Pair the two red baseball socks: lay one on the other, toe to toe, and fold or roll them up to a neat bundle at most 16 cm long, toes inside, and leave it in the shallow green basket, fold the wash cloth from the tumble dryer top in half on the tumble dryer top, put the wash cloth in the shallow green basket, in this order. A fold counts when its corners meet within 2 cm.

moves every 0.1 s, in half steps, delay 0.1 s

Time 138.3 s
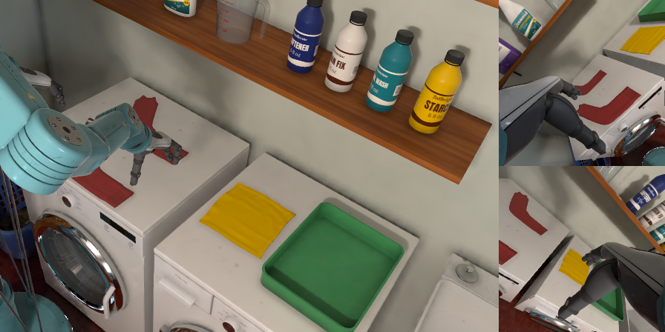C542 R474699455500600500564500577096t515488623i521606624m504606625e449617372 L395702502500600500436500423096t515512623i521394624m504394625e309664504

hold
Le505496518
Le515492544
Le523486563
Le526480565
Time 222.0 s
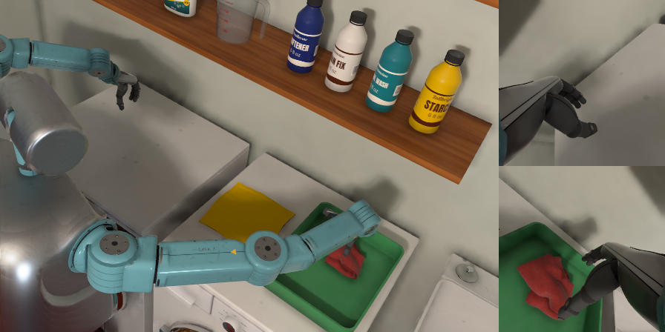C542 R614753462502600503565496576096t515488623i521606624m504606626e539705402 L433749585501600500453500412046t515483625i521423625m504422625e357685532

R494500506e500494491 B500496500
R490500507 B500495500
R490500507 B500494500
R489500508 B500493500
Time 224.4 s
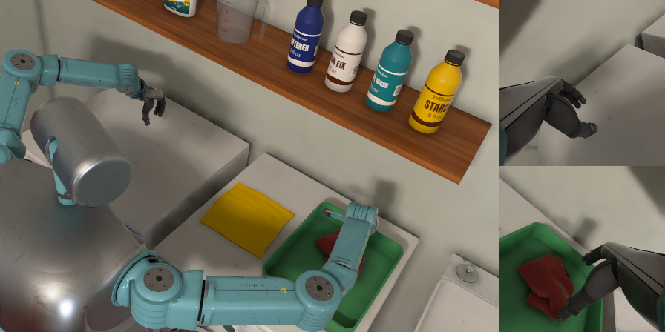C542 R613753462502600503565496576096t515488623i521606624m504606626e564703377 L458749568501600500453500412046t515483625i521423625m504422625e381685515

R470500521 B500483500
R470500521 B500482500
R472502520 B500482500
R472502520 B500483500
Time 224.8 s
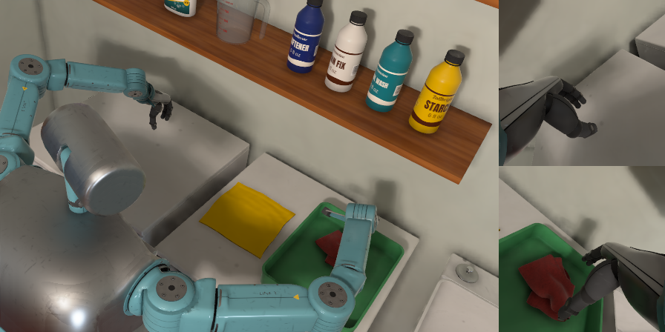C542 R613753462502600503565496576096t515488623i521606624m504606626e570703374 L464749563501600500453500412046t515483625i521423625m504422625e388685511

R470500521 B500484500
R469498523 B500483500
R473500521 B500483500
R474500519 B500484500
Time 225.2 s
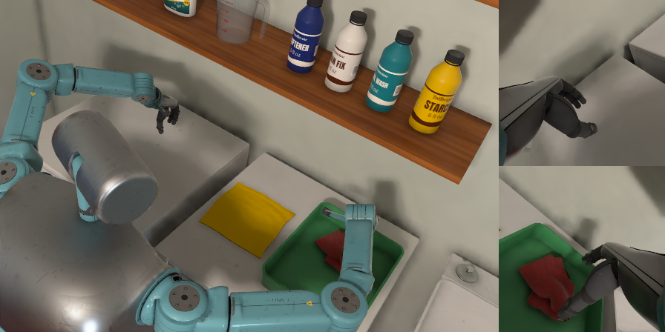C542 R613753462502600503565496576096t515488623i521606624m504606626e576703372 L470749559501600500453500412046t515483625i521423625m504422625e394685506

R472500520 B500484500
R470500521e499492514 B501484500
R474500519 B501485500
R476500518 B500485500
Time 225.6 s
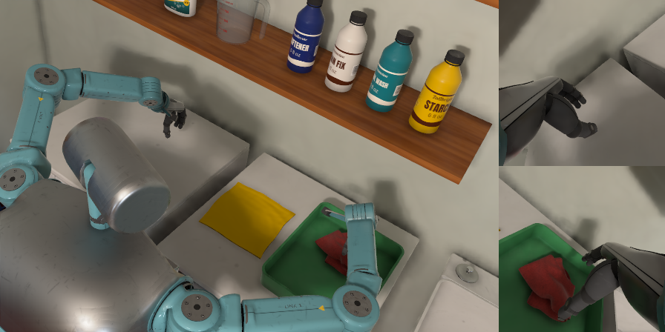C542 R613753462502600503565496576096t515488623i521606624m504606626e582703371 L476749555501600500453500412046t515483625i521423625m504422625e400685502

R474500519 B500485500
R476500515 B500486500
R479500516 B500487500
R477500517 B500488500
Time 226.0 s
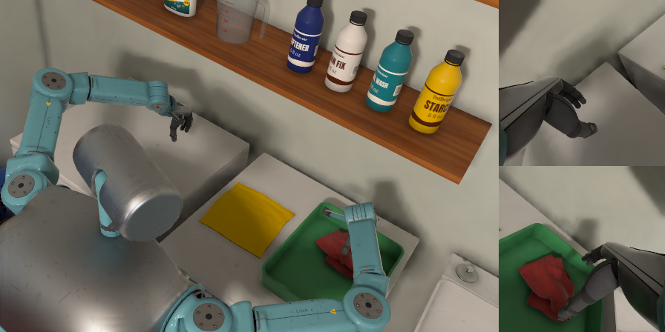C542 R613753462502600503565496576096t515488623i521606624m504606626e586703370 L481749551501600500453500412046t515483625i521423625m504422625e405685499

R477498517 B500488500
R480500513 B500488500
R482500512 B500489500
R483500511 B500490500
